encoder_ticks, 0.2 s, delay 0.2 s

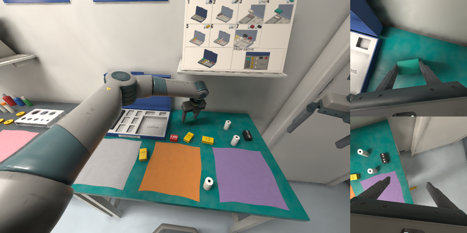R joints 107 78 -85 121 -86 103 -113, 479 -472 208, 15 -7 -99, -42 -91 0, 128. L joints 94 4 -106 73 80 -78 96, 733 -21 32, 28 13 -95, 42 -91 0, 72. Torso joints 593. Base. Head 6 40. Camera 140 6 547, 76 8 -65, 11 -99 0
3261,2939,1078,3419,1075,3217,763,128,3123,2094,846,2879,2959,1162,3145,72,593,0,0,2048,2117,2504

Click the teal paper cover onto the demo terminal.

3260,2939,1077,3421,1073,3214,763,128,3156,2149,854,3012,2959,1143,3184,62,595,0,0,2048,2116,2503
